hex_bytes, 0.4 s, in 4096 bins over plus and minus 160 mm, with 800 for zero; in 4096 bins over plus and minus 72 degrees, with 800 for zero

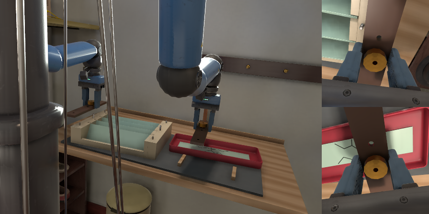R 180 281 832, 1 100 -1, -96 1 28, 42. L -263 271 966, 0 100 0, -97 0 26, 42. Base. Camera 390, 2 26 97, 100 -9 0

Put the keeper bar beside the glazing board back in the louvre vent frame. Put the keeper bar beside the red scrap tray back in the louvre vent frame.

79BC9079F8067F67EBA928048097FB8027FB803A91800800800
